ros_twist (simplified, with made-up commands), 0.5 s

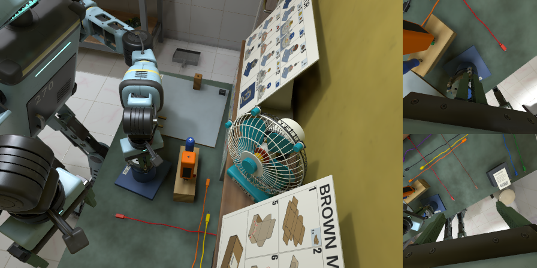R 499 -439 424, 0 -1 -100, -16 -99 1, 110. L 493 -141 175, 0 0 -100, -77 -64 0, 8. Base. Camera 727 -528 943, -11 58 -81, 95 30 9

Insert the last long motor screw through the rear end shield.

right_twist: {linear: {x: 0.000, y: 0.000, z: 0.000}, angular: {x: 0.00, y: 0.00, z: 0.00}}
right_gripper: {position: 0.110}
left_twist: {linear: {x: -0.001, y: 0.002, z: -0.010}, angular: {x: 0.00, y: 0.00, z: 0.00}}
left_gripper: {position: 0.008}
cmd_vel: {linear: {x: 0.000, y: 0.000}, angular: {z: 0.000}}
